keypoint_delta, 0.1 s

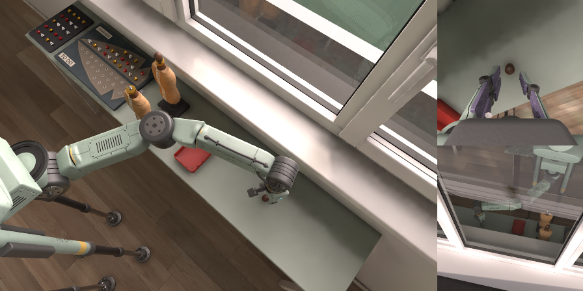R 153 930 217, 0 100 0, 31 0 -95, 38. Base. Camera 1006, -2 92 40, 100 2 0

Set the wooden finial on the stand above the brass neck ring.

R500525499 B500500500
